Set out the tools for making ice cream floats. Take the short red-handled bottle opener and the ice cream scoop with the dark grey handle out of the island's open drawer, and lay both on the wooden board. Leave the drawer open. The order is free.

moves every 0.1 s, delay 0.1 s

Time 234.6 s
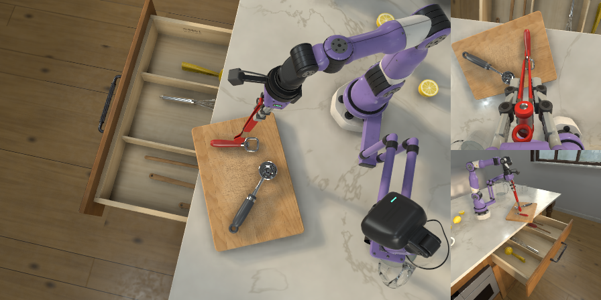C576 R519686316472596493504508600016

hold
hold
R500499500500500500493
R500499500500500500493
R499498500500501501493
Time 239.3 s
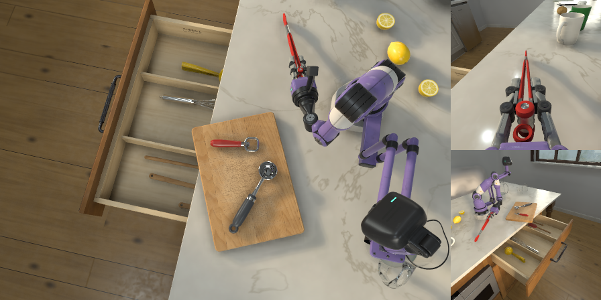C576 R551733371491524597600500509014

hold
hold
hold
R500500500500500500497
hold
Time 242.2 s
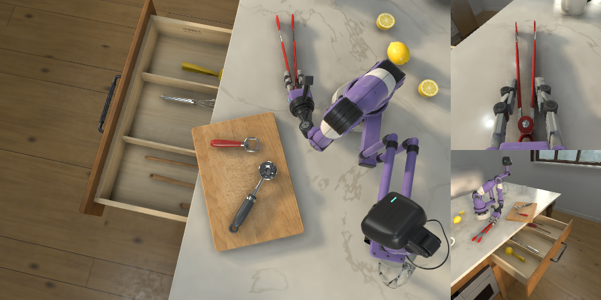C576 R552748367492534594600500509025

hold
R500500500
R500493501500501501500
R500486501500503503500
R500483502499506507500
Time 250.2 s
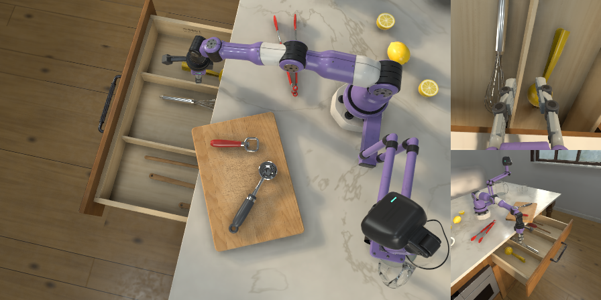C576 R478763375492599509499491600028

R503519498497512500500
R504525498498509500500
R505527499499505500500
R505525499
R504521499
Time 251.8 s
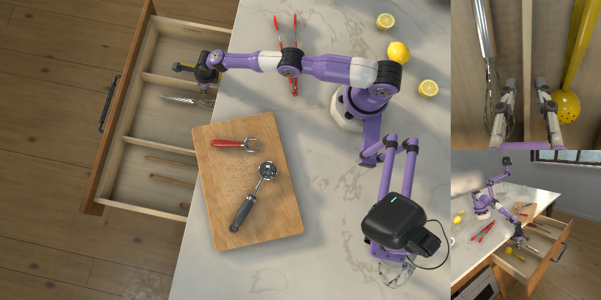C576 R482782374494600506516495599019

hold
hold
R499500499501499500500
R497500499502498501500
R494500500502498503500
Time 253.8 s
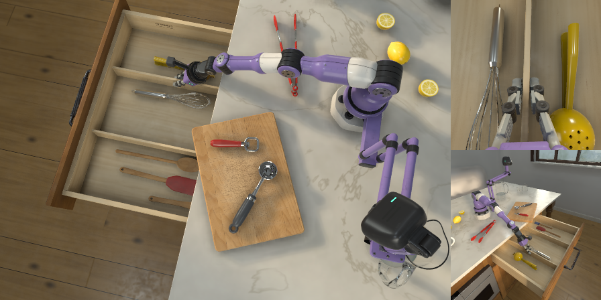C576 R458783379438577513514495599010

R494497500502498504500
hold
hold
R497497499
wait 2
R497497499502498501518
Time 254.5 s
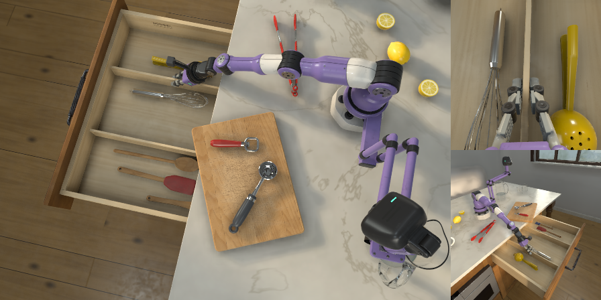C576 R456783380435575513514495599009

hold
hold
hold
hold
hold
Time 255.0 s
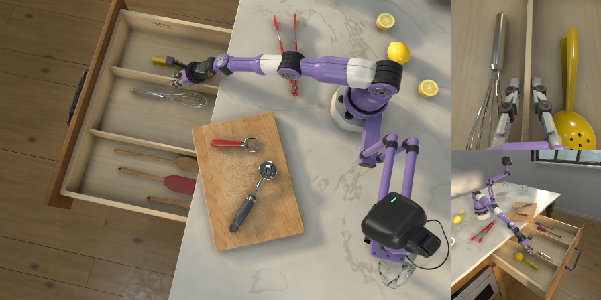C576 R456782379435575513513494599023

R500500500
R500495500
R500487500
R500476500
R501467501500499500500
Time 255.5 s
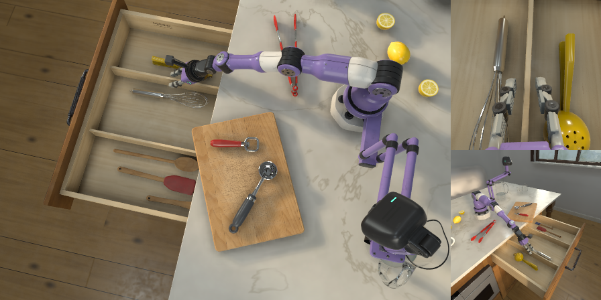C576 R456778379434574513512493599028

R506464504502494497500
R511466508505489493500
R514473510506486492500
R516479510506485492500
R518481511505485492500
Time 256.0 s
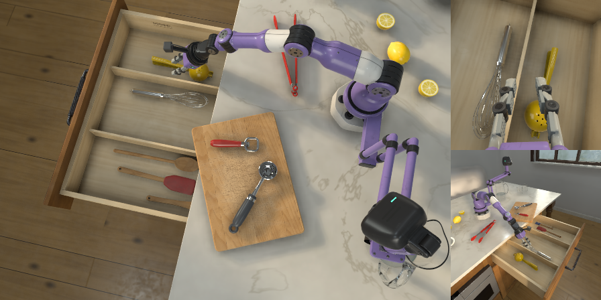C576 R461761383439579508494486599027

R519482511505484492500
R520482510506484492500
R522482510505484492500
R524482511505484493500
R526482512505484493500
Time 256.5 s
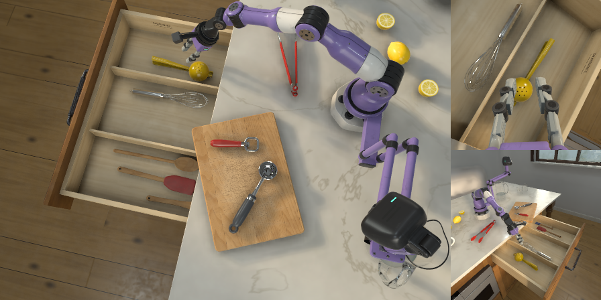C576 R472750388450587500463479590027

R529482512504483492500
R531483511504483492500
R533484511504484492500
R535486512504484492500
R536488512504484492500
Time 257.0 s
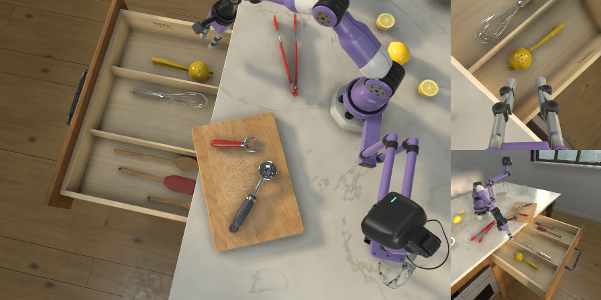C576 R489740395463593494434479572027

R538489511503484491500
R539490511502483491500
R539492511502483491500
R538493510501484491500
R538494510500484491500
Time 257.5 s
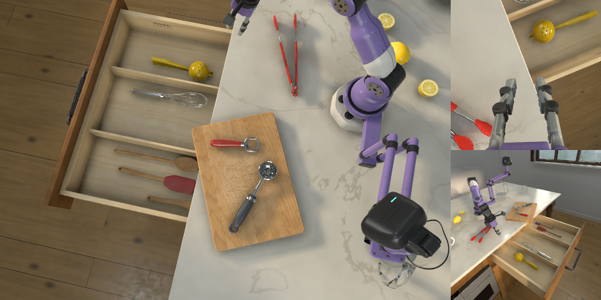C576 R510735401480597490413487547027

R538494509499483492500
R538494509498483493500
R538495508498483493500
R537495507497483493500
R534496507496484494500
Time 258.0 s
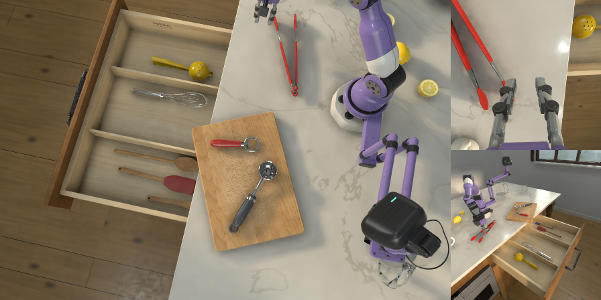C576 R531731405496598483401499517027

R531498506496485496500
R527500504496487497500
R523502503496490497500
R517505502498494498500
R511507501499497499500
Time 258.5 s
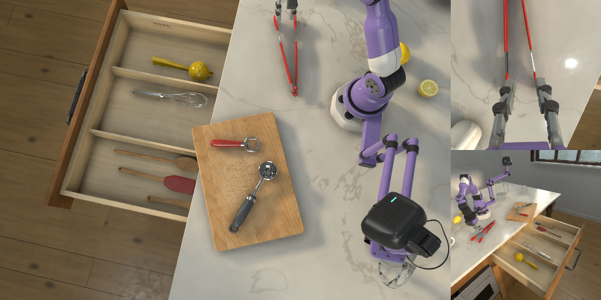C576 R545731408506597476400505493027

R506505500
hold
R500500500500499500500
hold
hold
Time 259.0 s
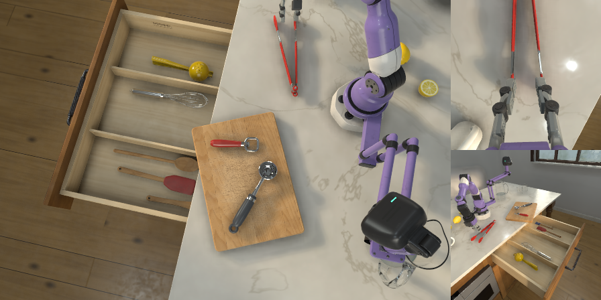C576 R548733408507597476401505491027

R500500500500500500540
R500500500500500500540
R500500500500500500540
R500500500500500500540
R500500500500500500540
R500500500500500500526
hold
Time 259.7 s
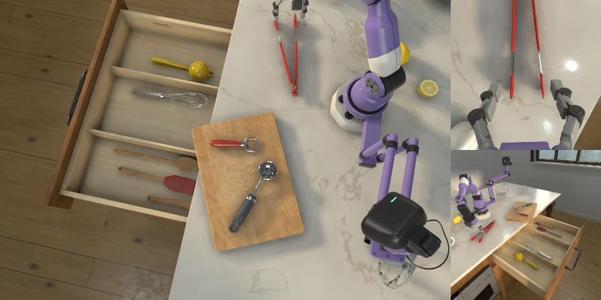C576 R548733408507597476401505491068

hold
hold
hold
hold
R500505500498500500500
R500511500496501499500
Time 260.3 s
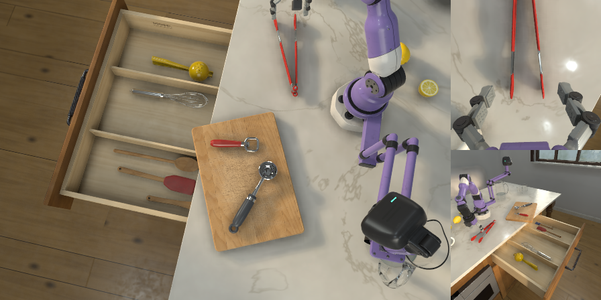C576 R548733408507597475401505491082

R501518499494501499500
R501523499492500500500
R501522499493500500500
R501519499494500499500
R501515499495501499500
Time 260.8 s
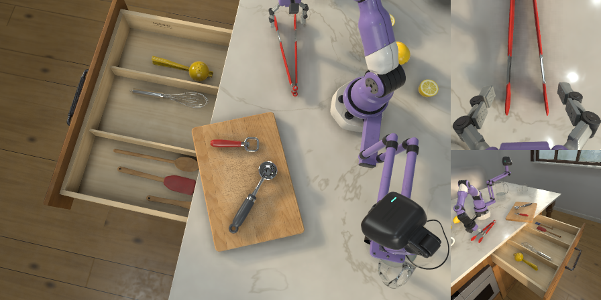C576 R548744407508593463401505490082

R501512499496501500500
R500508500497500500500
R500505500
hold
hold
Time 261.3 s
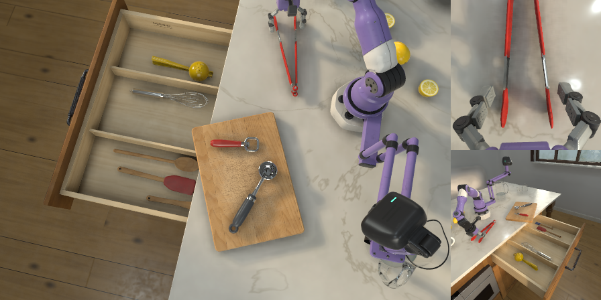C576 R548749407509590458401506491082

hold
R500500500500500500460
R500500500500500500460
R500500500500500500460
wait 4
R500500500500500500460
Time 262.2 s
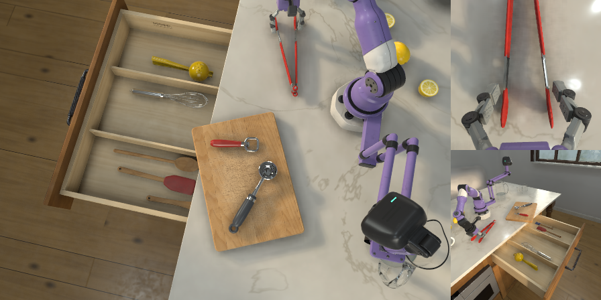C576 R548749407509590458401505491064

R500501500500500500460
R500501500500500500490
R500500500500500500460
R500500500500500500490
R500500500500500500490
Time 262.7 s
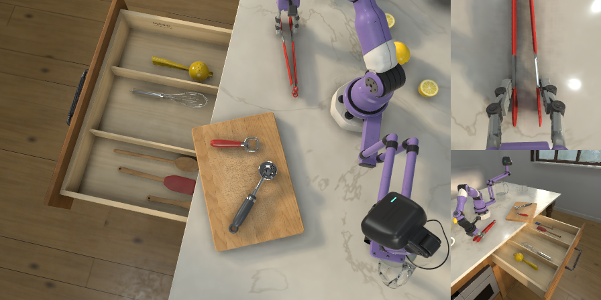C576 R548749407509590458401505491030

R500501500500500500491
R500500500500500500495
R500500500500500500495
hold
hold
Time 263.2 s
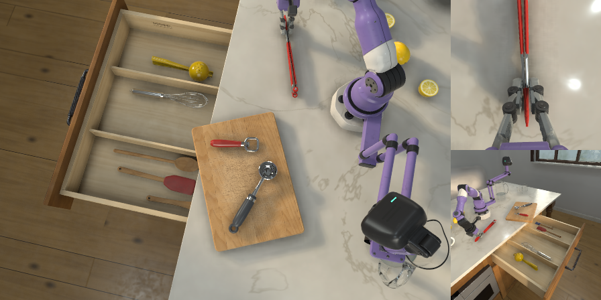C576 R548749407509590458401505491009

R500498500
R500494500
R499487499500499500500
R497479499501498501500
R492475499502494503500
R485476497504488505500
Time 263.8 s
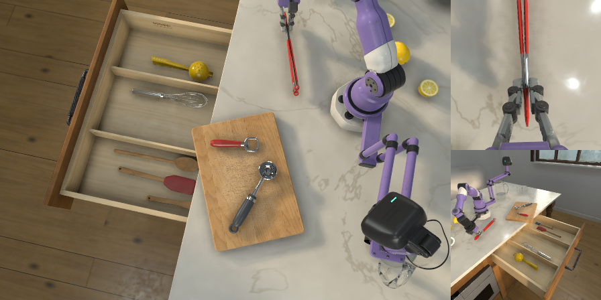C576 R547743407509591460401505489008

R481479496505485507500
R479481495505485508500
R479483494505485508500
R479484493505484507500
R479485492504484507500
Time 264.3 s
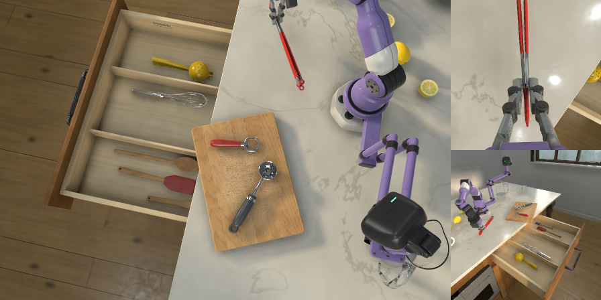C576 R537731405506595471407495463008

R479486492504484507500
R480486491504484507500
R481486490504484507500
R481487489504484507500
R480488488504484507500
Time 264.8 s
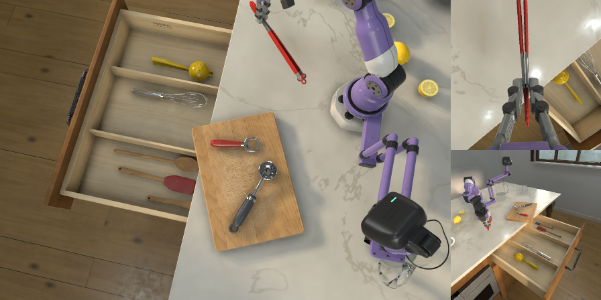C576 R525723400501598481425488435008

R481488488504484507500
R482487488504484507500
R482488487504484506500
R482489487504484506500
R484490487504484506500
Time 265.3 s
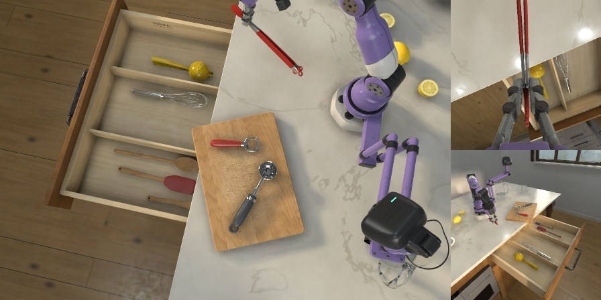C576 R514715393493599489450487414008

R486491488504486505500
R488492490503489504500
R491494492502491503500
R495497495501494502500
hold
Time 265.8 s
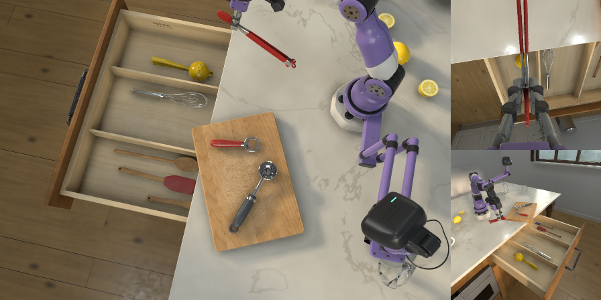C576 R507711387487599493475490404008

hold
hold
R497498497501496501500
R493495493502492502500
R489493490503489503500
R487493488504486504500
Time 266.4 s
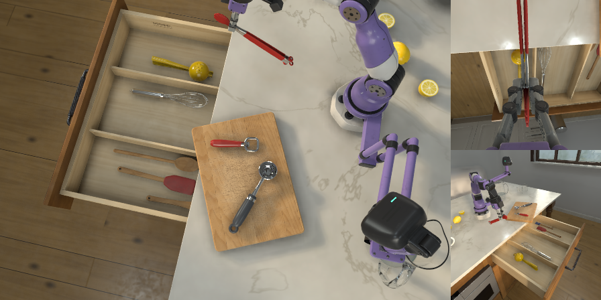C576 R505709386485599493483491402008

R486493486505484505500
R485493485505483505500
R486494485505483505500
R486495485505483504500
R486495486505483504500
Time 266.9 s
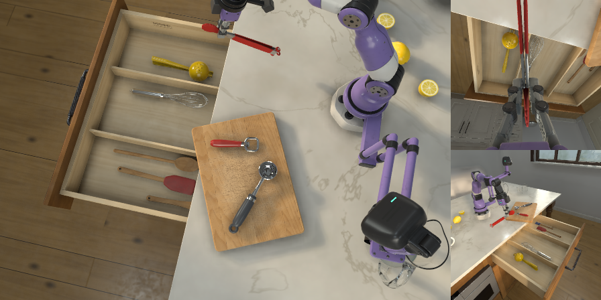C576 R497706378477597497514500401008

R487497486505482504500
R488498486505482504500
R487499486506483503500
R488501487506483503500
R488502488506483503500
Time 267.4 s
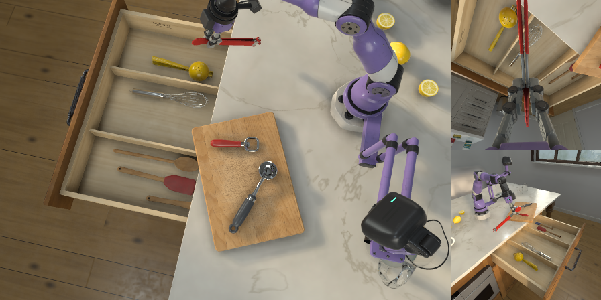C576 R489704370471596498546512412008

R488503489506483503500
R489505489506483502500
R489506489506483502500
R490507490507483502500
R490509490507483501500
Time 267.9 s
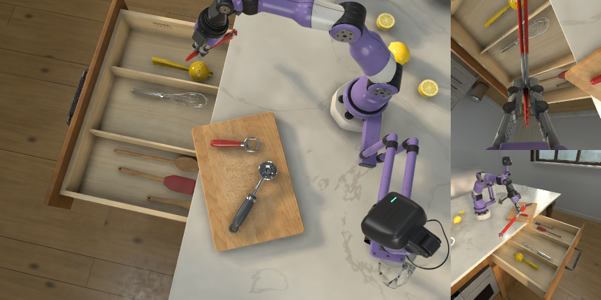C576 R483707364467594499572524435008

R490510491507483501500
R490510492507483501500
R491511492507483501500
R491511492507483501500
R492512493508483501500
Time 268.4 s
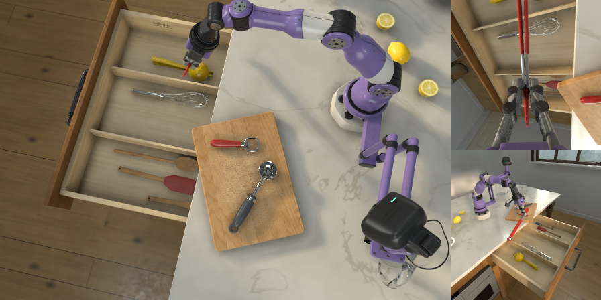C576 R477713358465594500588533466008

R492512493508483500500
R492513494507483500500
R492513494507483501500
R492513493507483501500
R493514493508483500500
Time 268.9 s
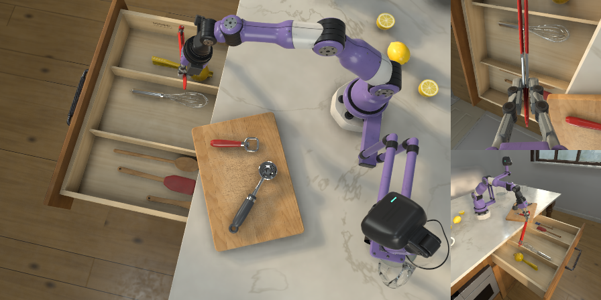C576 R472720355464593501593536502008

R493514494508483501500
R492513494507483501500
R493514494507483500500
R493514494507483501500
R493514494507483501500
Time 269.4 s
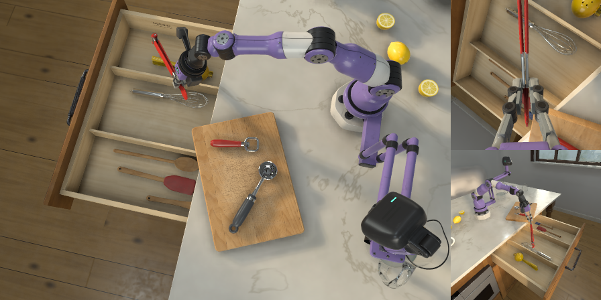C576 R468728351463593502586533538008

R494514493508483501500
R494514493508483501500
R494515493507483501500
R494515493507483501500
R493515493507483501500
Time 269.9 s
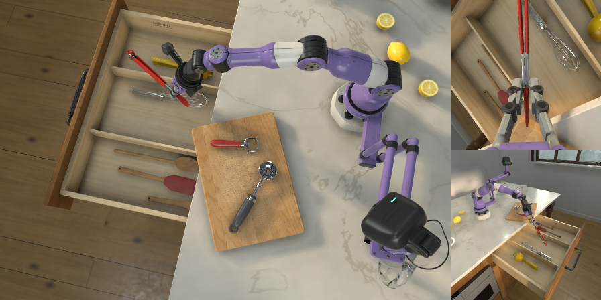C576 R465737347461592502567527569008

R494516493507483501500
R494516492507483502500
R494517492507483502500
R494519492506483502500
R495523491506483502500
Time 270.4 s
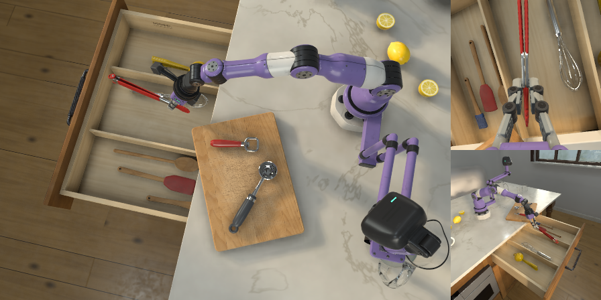C576 R461746343459591501540517590008

R496531491506486502500
R497539492505489502500
R500543494502494501500
R502543495500498501500
R503540497
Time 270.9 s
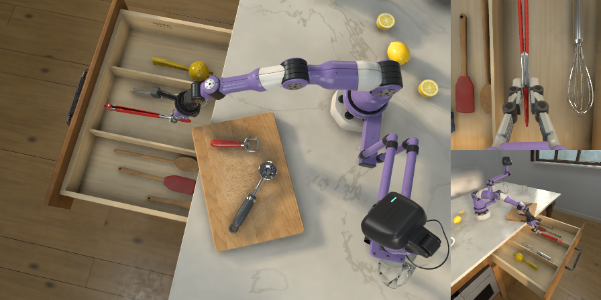C576 R460765339457590499516509598008

R503535498
R502530499
R502525499
R502519499
R501514499
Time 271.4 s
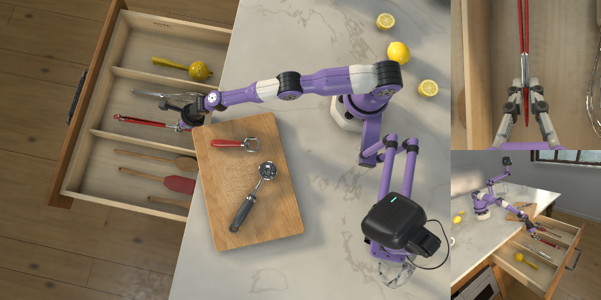C576 R461784337456590498516510598008

R500509500
R500505500
R500502500
hold
hold
